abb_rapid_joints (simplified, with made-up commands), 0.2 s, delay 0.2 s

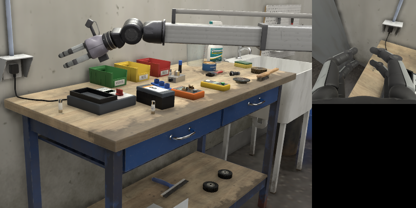R joints 53 248 283 -13 -26 105, 767 -1003 215, 46 -78 -42, -86 -50 -1, 28, tips 18 -22 146, 18 22 147, -18 22 147, -18 -22 147. Torso joints 889. Camera 1576 50 453, -74 -61 -29, -64 77 3
MoveAbsJ [53.3,247.8,283.4,-13.2,-25.7,105.0], v10, fine, tool0;
g_MoveTo 27.9;
Set_thumb [18.4,-21.9,146.5];
Set_index [18.4,22.0,146.7];
Set_middle [-18.4,22.0,146.7];
Set_ring [-18.4,-22.0,146.7];
Set_torso [888.9];

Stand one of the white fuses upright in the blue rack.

MoveAbsJ [55.9,276.7,311.4,-13.9,-25.8,105.7], v600, fine, tool0;
g_MoveTo 28.6;
Set_thumb [18.4,-22.0,147.2];
Set_index [18.4,22.3,146.8];
Set_middle [-18.4,22.3,146.8];
Set_ring [-18.4,-22.4,146.8];
